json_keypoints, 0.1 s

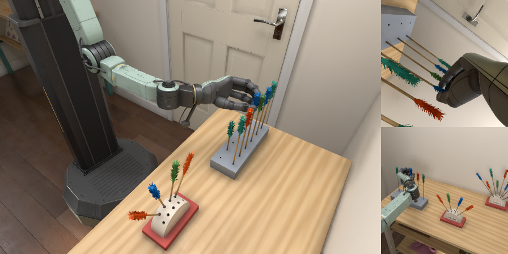R 728 205 1000, 96 28 -8, -28 96 0, 12, tips 20 39 150, 27 70 151, 5 71 150, -17 69 146. Base. Camera 1019 -400 1492, -50 54 -68, 73 68 1
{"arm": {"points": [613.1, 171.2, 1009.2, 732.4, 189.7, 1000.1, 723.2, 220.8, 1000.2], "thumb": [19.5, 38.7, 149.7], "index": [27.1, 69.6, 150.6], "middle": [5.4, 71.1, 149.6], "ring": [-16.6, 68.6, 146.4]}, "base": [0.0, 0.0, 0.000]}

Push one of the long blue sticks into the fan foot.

{"arm": {"points": [613.2, 171.1, 1029.1, 730.7, 195.7, 1020.0, 725.0, 214.9, 1020.1], "thumb": [19.6, 44.0, 148.6], "index": [27.0, 67.3, 149.9], "middle": [5.7, 71.2, 150.2], "ring": [-16.4, 66.9, 145.2]}, "base": [0.1, 0.0, 0.000]}
